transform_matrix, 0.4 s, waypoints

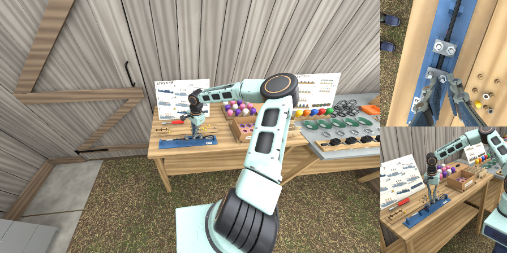R 540 31 81, 0 0 -100, 86 52 1, 13. Base. Camera -1 126 725, 68 -8 -73, -12 -99 0
matrix: -0.518 0.855 0.005 0.540 0.855 0.518 0.003 0.031 0.000 0.006 -1.000 0.081; gripper: 0.013
base: 0.000 0.000 0.000

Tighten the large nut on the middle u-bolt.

matrix: -0.973 0.230 0.011 0.544 0.230 0.973 -0.001 0.037 -0.011 0.001 -1.000 0.081; gripper: 0.028
